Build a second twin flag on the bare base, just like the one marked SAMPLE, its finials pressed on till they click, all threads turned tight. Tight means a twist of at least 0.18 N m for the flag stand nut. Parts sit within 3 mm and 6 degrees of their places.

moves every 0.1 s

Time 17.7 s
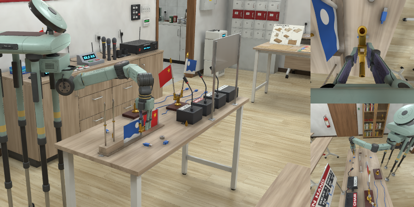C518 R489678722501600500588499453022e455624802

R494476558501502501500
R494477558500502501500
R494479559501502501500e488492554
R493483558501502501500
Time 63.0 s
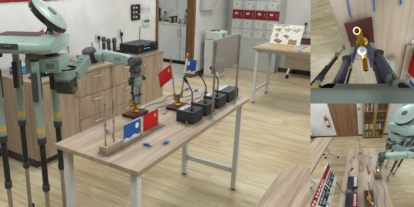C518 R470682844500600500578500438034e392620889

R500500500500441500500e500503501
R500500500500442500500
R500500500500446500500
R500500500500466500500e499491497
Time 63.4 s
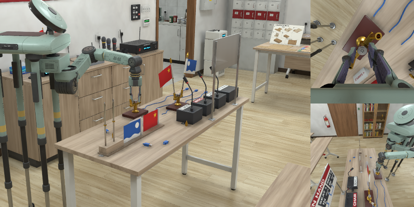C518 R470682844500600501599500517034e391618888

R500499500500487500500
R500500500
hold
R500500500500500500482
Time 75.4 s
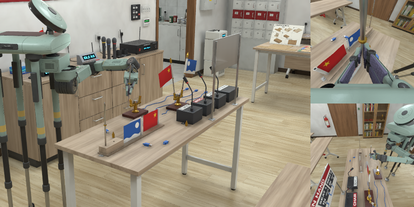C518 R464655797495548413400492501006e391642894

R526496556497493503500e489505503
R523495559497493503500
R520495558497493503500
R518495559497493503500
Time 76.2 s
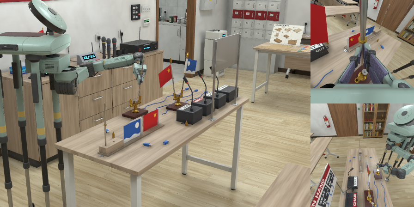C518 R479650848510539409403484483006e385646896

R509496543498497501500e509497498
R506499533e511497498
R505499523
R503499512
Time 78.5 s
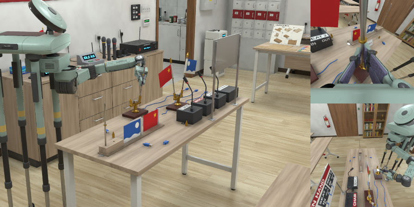C518 R481658859510538408404481481006e387650896

R498512497
R498513497
R499512498
R499509498
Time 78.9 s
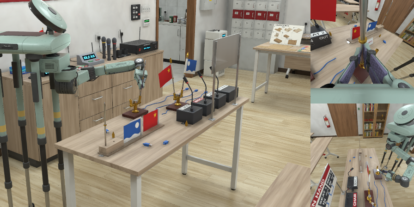C518 R480664858510538408404481481006e386653896

R499505499
hold
hold
R500503499500500501530
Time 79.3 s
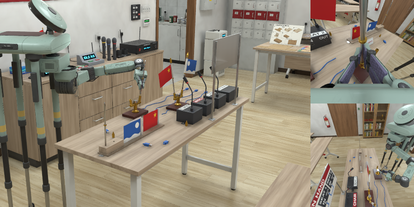C518 R480664858511538408404482481006e386653896

hold
hold
hold
hold
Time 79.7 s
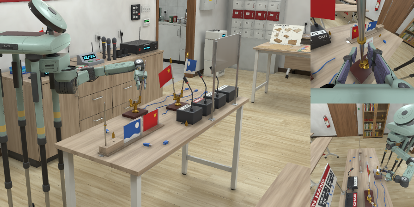C518 R480664858510538408404481481033e386654896

hold
hold
hold
R499497507
R499494514e503492500
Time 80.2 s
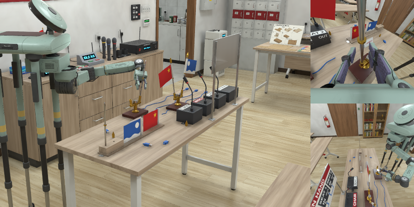C518 R480664859511538408404481481036e386653896

R498491521
R496489526
R489486529
R481483527
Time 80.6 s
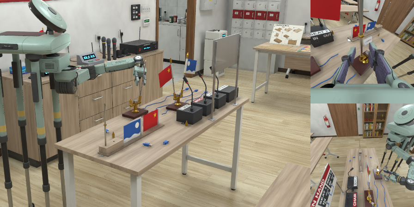C518 R477659870511538408404481481036e387650896

R470482517
R463484505e466494505
R470489497e471495504
R481493494
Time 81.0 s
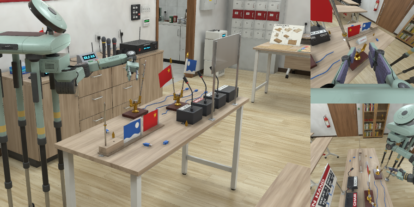C518 R464653874511538408404481481036e375647897

R492497495
hold
hold
hold
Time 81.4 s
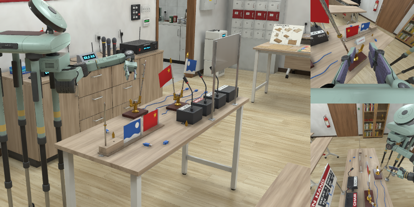C518 R462652872511538408404481481036e373647897

R498500493
R496500485502501500500
R493499472506504501500
R490498460511507502500e494481499
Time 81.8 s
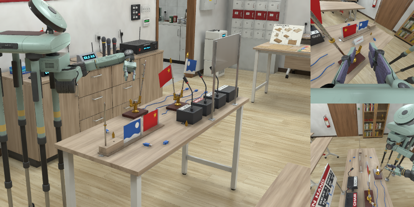C518 R460652864506543410403481484036e370646898

R490499449519512502500e503467497
R492500442527516501500e516455493
R499503441530518500500e529452489
R505506441531519498500e539452484
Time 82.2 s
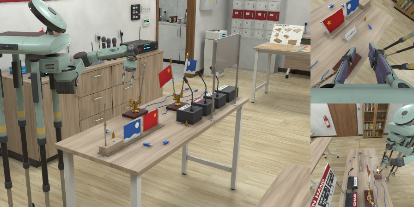C518 R458653839487574434401483500036e376629895

R515510445530519496500e550453477
R523513449529519494500e562469473
R531515452529518491500e568483469
R537517456528518489500e567489464
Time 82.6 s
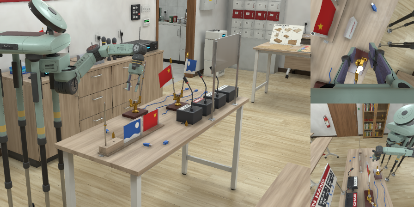C518 R469658818483596477403488522036e401615884

R542518458528519487500e565490457
R544518462526518485500e558495455
R547519464525518483500e550493452
R547519466523517482500e544499453
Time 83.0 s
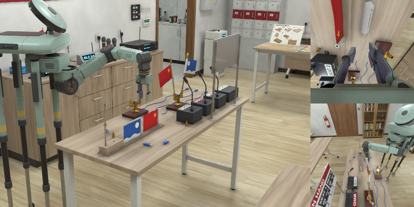C518 R488666801504598518411495545036e427612864

R543517470518514484500e537509460
R537515474511509489500e529511467
R528511482506505494500
R517508489502502497500
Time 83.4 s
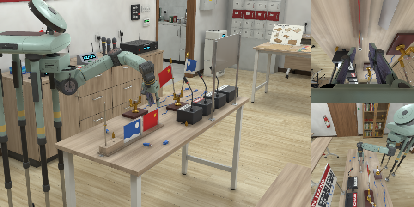C518 R502672791520593532417499555036e441615848

R508504496
R503502500
hold
hold
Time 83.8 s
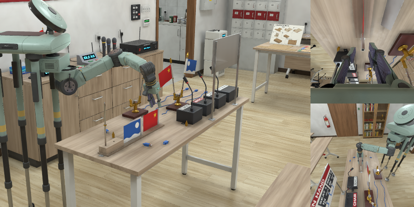C518 R503672790520593531417500555036e442615847

hold
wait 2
R501502501500496500500
R502506501500492500500
R504512503500488500500
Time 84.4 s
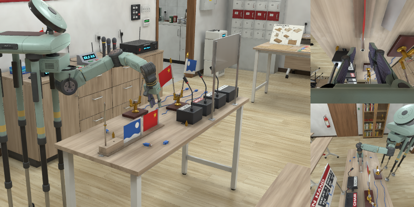C518 R504673791519593532414500550036e442616846

R505518505500486499500
R506525508500490499500
R505529510500496500500
R505530512
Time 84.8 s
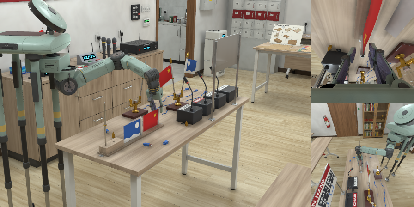C518 R506683794514593535407500538036e444620846

R505530511
R504524509
R502516506
R501508503
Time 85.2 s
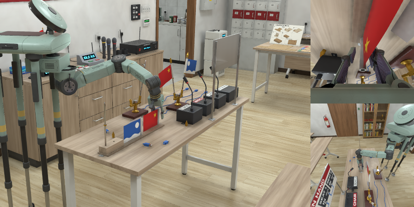C518 R507694798514593535407500538036e445625848

hold
R500500500
hold
R500500500500500500470
R500500500
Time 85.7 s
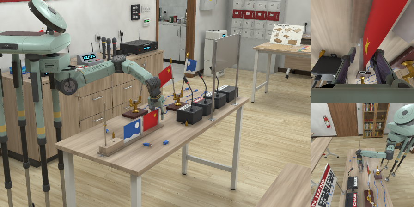C518 R508694798514593534407500538035e445626849

hold
hold
hold
hold
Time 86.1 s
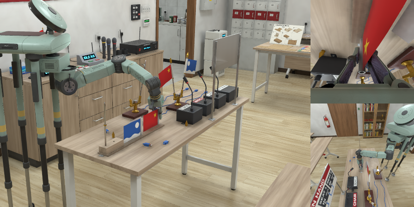C518 R507694798514593535407500538013e445626849

hold
hold
hold
hold
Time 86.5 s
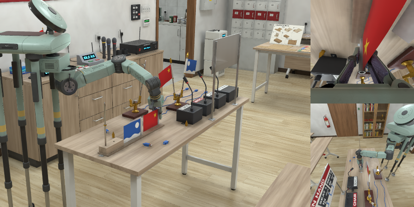C518 R508694798514593535407500538012e445626849

R500494500
R500487500
R500481500
R500477500
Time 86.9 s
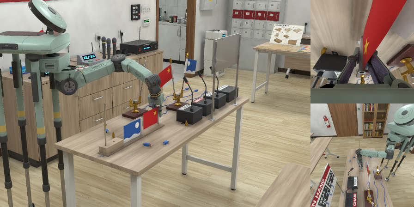C518 R507690798515593534407500538012e444623849

R500474500
R499472500500498500500
R492467497500492500500
R484463495500484500500
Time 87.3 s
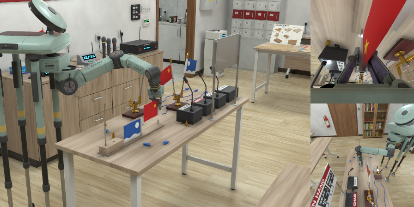C518 R506677798513593535406501533012e442617847

R477466493501476500500
R472473492501470501500
R468479491500467501500
R466482492500465501500
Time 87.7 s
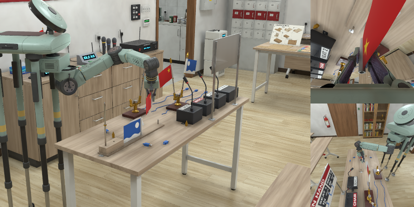C518 R495665794498593537400501492012e441610843

R466485494500465501500
R465486494500465501500
R465487495500465501500
R465487496500465501500
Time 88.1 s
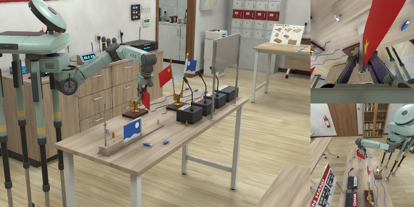C518 R480658792480593531417501445012e438605844

R464487496500464501500e487494514
R464486496500465501500e488501519
R464486497500465501500e489506524
R464486498500464502500e487508527
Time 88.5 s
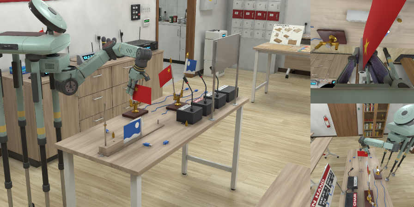C518 R465652790467593518454501411012e432604852

R465485499499464502500e483507528
R466484500499465501500e480507529
R466483500500464501500e478508530
R466482500500464501500e475506529
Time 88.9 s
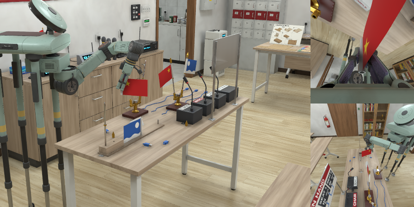C518 R450645790463593498506500400012e423607864

R469481501499465502500e473506528
R470479503499465502500e471507527
R472477504499466501500e470506524
R475474504499466501500e470505521
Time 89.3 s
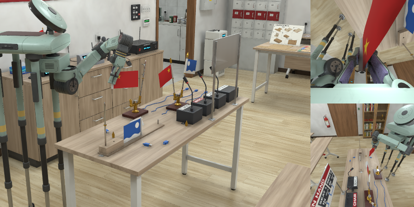C518 R437636791469593479554500416012e410609876

R481470505499470501500e470497515
R487468506500475501500e476495509
R493473505500483501500e490499504
R498482503500491501500e499501501
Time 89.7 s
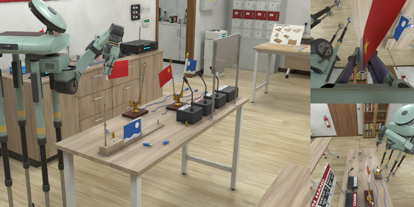C518 R431624793478592469581499441012e401608880

R502492501
R501498500
hold
hold
hold
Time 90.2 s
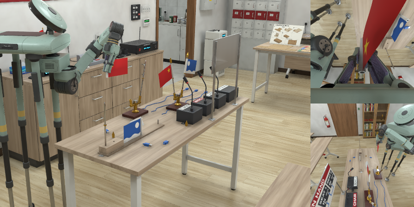C518 R431622793478592468582500443012e401607880

B501503500
B502507500
B504512500
B506517500
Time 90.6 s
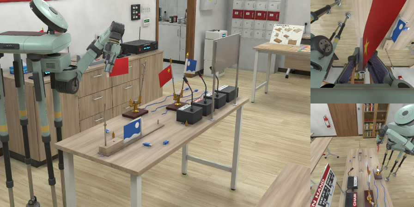C518 R432622796478592468582500443012e402607882

B508522500
B510527500
B511531500
B512534501
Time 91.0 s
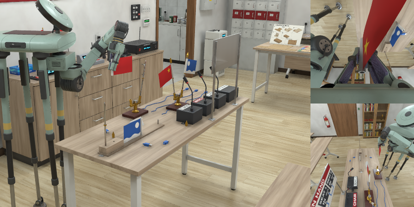C518 R438622808478592468582500443012e408607893

B513536501
B514538500
B515541500
B515542500
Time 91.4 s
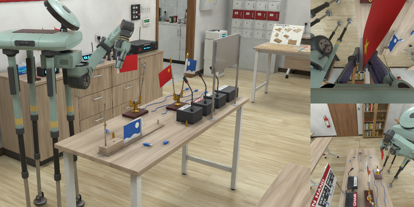C518 R446622825478592468582500443012e415607909

B516544500
B515543500
R500500500 B515544501
B515542501
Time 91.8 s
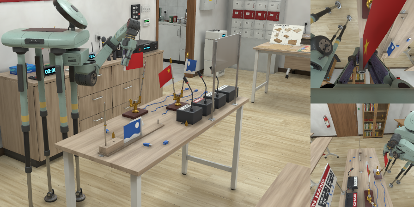C518 R454622843478592468582500443012e423608927

B515541501
B514538500
B513535500
B512533500
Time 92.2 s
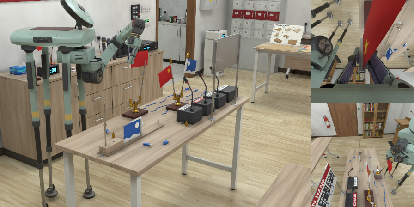C518 R461622859478592468582500443012e430608944

B510529500
B509525500
B507521500
B505515500
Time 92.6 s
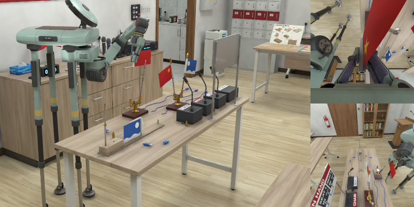C518 R466622869478592468582500443012e435608954

B504511500
hold
hold
hold
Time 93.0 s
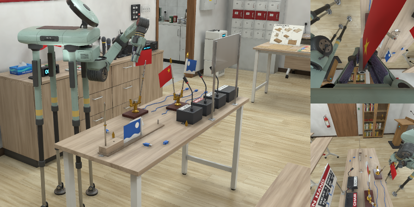C518 R466622870478592468582500443012e436608957

hold
hold
R503495501
R507489501
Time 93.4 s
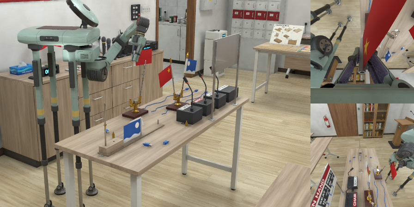C518 R467620871478592468583500443012e437607957

R514481503
R521474504
R527473502500499500500
R529476500
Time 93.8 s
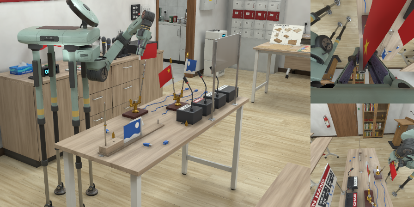C518 R477610872478592468583500444012e441602952

R524484498
R515492497
R507497498
hold
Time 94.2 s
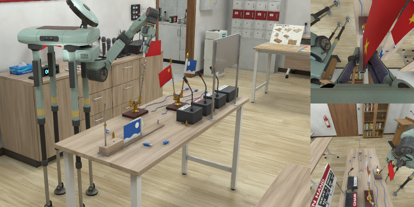C518 R483606871478592468583500444012e445599947

hold
hold
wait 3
R503499499500497500500e503503500
R506499497500494500500e506504499
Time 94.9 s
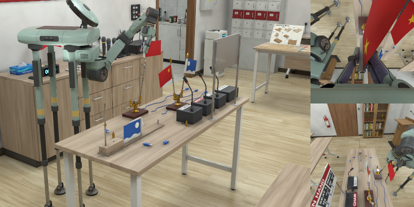C518 R483606871479592467584500446012e445600947

R509500494500490500500e508504498
R511500492500488500500e505501498
R510500493500490500500e503500498
R507500495500493500500e504501498
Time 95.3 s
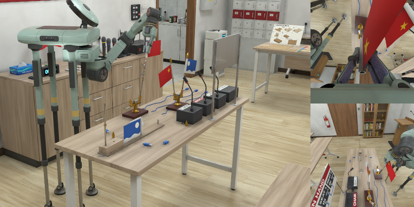C518 R487606868483592465591501459012e448601946

R504500498500496499500e503502499
hold
R500500500500500500500
hold
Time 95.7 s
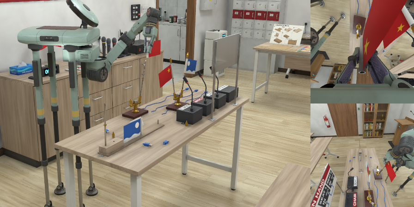C518 R488606868485592464592500462012e449601946

hold
hold
hold
R496503503
R493507505
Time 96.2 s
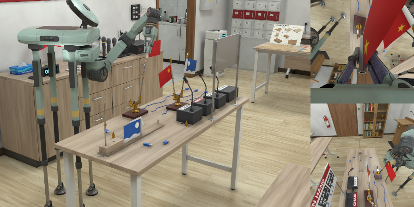C518 R488607868485592464592500462012e448602946

R494509504500501500500
R497509501
R499508499
R499506498
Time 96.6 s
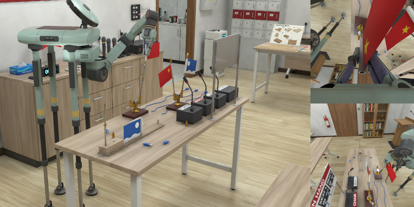C518 R486610869485592465592500461012e447604949

R498504498
R498504497
R498505498
R500505499499500501500
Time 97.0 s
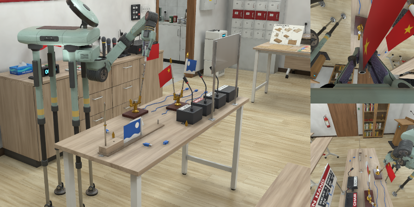C518 R485612868485592465592500461012e447604949

R502504502494500504500
R503503504489500507500
R504503506486499509500
R503503506486500510500
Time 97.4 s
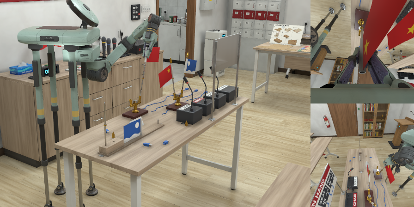C518 R486614869477585452592503461012e448612953

R502502503491500506500
hold
hold
R500500500
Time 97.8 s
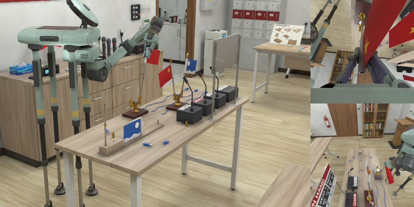C518 R487614870473579446592505461012e449616955

R500501500
R499505499
R498511497
R497519495501500500500
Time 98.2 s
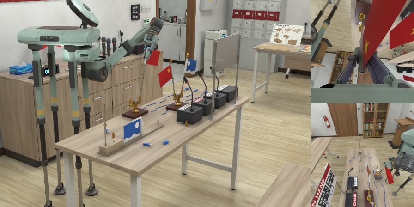C518 R486617869473580446592505461012e449617955

R496526494
R495530493
R495531493
R496532494e499518507
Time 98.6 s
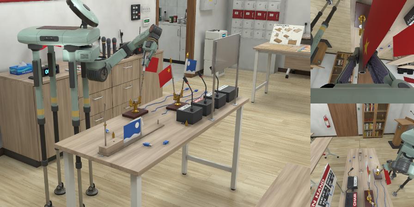C518 R484629866473580447592505461012e448623958

R496529495e500518506
R497523496499500500500
R498514497
R499507499
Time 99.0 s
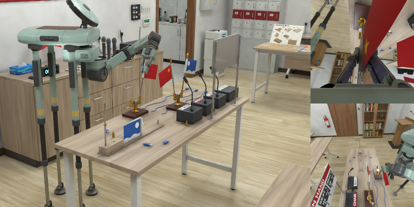C518 R483639864472579445592505461012e447629960

hold
hold
R500502499501500500524
hold
